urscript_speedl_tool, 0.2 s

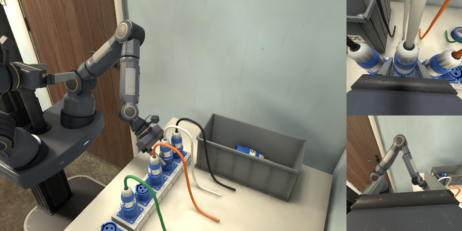R -343 387 716, 48 33 81, 87 -4 -50, 110. L -24 770 741, 65 65 -38, -51 1 -86, 62. Base. Camera 878, 0 61 79, 100 0 0

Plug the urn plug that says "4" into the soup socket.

speedl(in_tool([0.000, 0.000, 0.000, 0.00, 0.00, 0.00]), a=5) # right
rq_move(0) # right
speedl(in_tool([0.010, -0.004, -0.006, -0.01, -0.04, -0.02]), a=5) # left
rq_move(95) # left
set_base([0.000, 0.000, 0.00])
